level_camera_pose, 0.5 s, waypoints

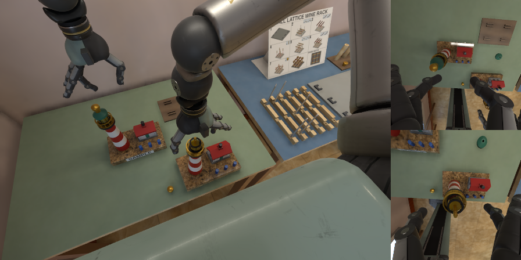R 0 462 263, 3 100 2, 86 -3 50, 113, tips 0 -67 146, 23 102 130, 0 63 147, -23 103 129. L -260 366 397, -1 100 0, 93 1 36, 55, tips 0 37 145, 23 -102 129, 0 -36 147, -23 -103 129. Base. Head -21 57. Camera 1531, 0 84 54, 100 0 0
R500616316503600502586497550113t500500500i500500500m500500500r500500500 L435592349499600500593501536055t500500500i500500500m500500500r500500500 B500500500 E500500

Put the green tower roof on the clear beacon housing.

R494626329503600501587497549081t500514499i500501500m500479498r500499500 L435592349499600500593501536056t500501500r500501501
